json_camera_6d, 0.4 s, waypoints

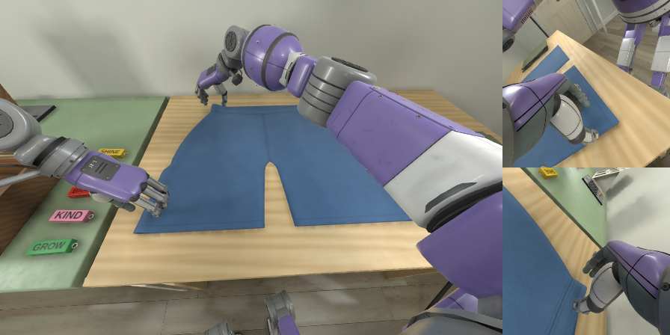R -134 -238 608, -2 38 93, -99 -10 2, 51, tips 15 14 124, 21 80 126, 4 80 125, -12 81 122. L -228 87 354, 0 62 79, -99 -8 6, 45, tips 15 -17 124, 21 -77 125, 4 -77 125, -12 -77 122. Base. Head -22 52. Camera 376, 0 -62 -79
{"right": {"position": [-0.134, -0.238, 0.608], "rotation": [-0.100, 0.922, -0.375, -0.995, -0.099, 0.022], "gripper": 0.051, "thumb": [0.015, 0.014, 0.124], "index": [0.021, 0.080, 0.126], "middle": [0.004, 0.080, 0.125], "ring": [-0.012, 0.081, 0.122]}, "left": {"position": [-0.228, 0.087, 0.354], "rotation": [-0.101, 0.782, -0.615, -0.995, -0.081, 0.060], "gripper": 0.045, "thumb": [0.015, -0.017, 0.124], "index": [0.021, -0.077, 0.125], "middle": [0.004, -0.077, 0.125], "ring": [-0.012, -0.077, 0.122]}, "base": [0.000, 0.000, 0.000], "head": [-0.384, 0.907]}

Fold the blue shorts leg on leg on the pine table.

{"right": {"position": [-0.132, -0.222, 0.628], "rotation": [-0.098, 0.922, -0.374, -0.995, -0.094, 0.030], "gripper": 0.052, "thumb": [0.015, 0.014, 0.124], "index": [0.021, 0.080, 0.126], "middle": [0.004, 0.080, 0.125], "ring": [-0.012, 0.081, 0.122]}, "left": {"position": [-0.223, 0.101, 0.373], "rotation": [-0.097, 0.789, -0.607, -0.995, -0.074, 0.064], "gripper": 0.045, "thumb": [0.015, -0.016, 0.124], "index": [0.021, -0.077, 0.125], "middle": [0.004, -0.076, 0.125], "ring": [-0.012, -0.078, 0.122]}, "base": [0.000, 0.000, 0.000], "head": [-0.383, 0.907]}
